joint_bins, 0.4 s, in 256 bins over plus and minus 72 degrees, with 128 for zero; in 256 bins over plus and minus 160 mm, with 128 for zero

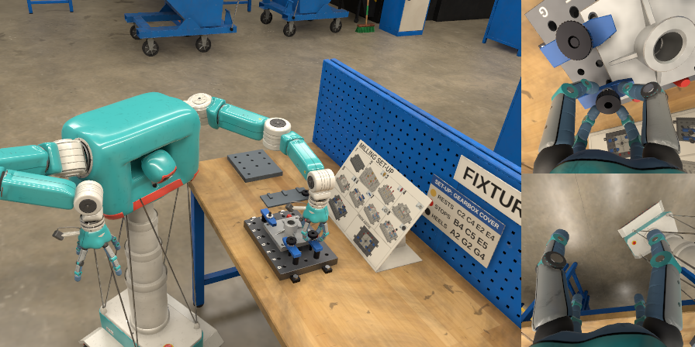R joints 123 101 -124 139 -79 73 133, 289 -360 166, -1 0 -100, -17 98 0, 126, tips 0 -73 123, 72 0 123, 0 72 123, -72 0 123. L joints 84 34 -75 47 -89 86 -155, 617 225 96, 0 0 -100, -100 9 0, 40, tips 0 27 123, 26 0 123, 0 -26 122, -26 0 122. Torso joints 449. Base. Camera 1200 -866 1079, -51 68 -53, 77 63 6

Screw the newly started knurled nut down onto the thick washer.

128 128 128 128 128 128 128 255 128 128 128 128 128 128 128 128 128 128 128 128 128 128 128 128 128 128 204 83 128 127 128 127 128 128 128 129 128 129 128 128 128 128 128 128
